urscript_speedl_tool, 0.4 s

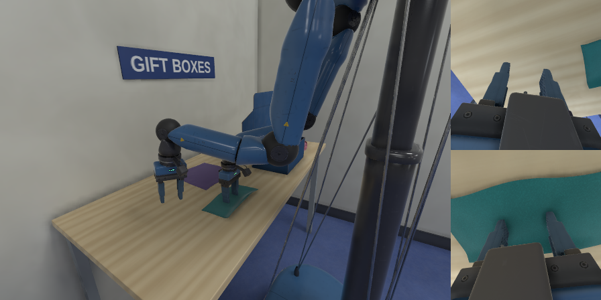R 5 456 777, 0 100 0, 53 0 85, 61. L -194 354 613, -10 99 4, 90 7 43, 48. Base. Camera 471, -1 31 95, 100 4 0

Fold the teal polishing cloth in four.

speedl(in_tool([-0.001, -0.001, 0.008, 0.00, 0.00, -0.01]), a=5) # right
rq_move(99) # right
speedl(in_tool([0.000, 0.000, 0.000, 0.00, 0.00, 0.00]), a=5) # left
rq_move(124) # left
set_base([0.000, 0.000, 0.000])
